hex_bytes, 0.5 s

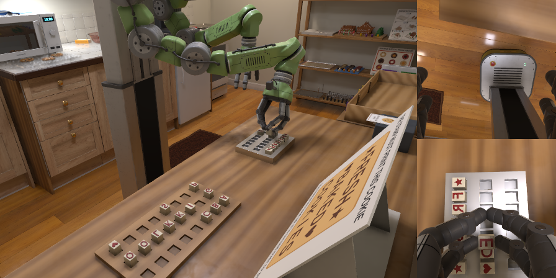R 191 414 884, -28 88 -37, -80 0 60, 0, tips 18 -6 146, 18 7 146, -18 16 146, -18 -17 146. L 158 359 1227, 0 100 0, -46 0 -89, 126, tips 18 74 147, 18 -74 147, -18 -74 147, -18 74 147. Base. Camera 486, -1 46 89, 100 2 0

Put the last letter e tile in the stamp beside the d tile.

806800817800800800FFF800800800800800800800800800800800800800800800800800800000800800800800800800800800800800800800800800800
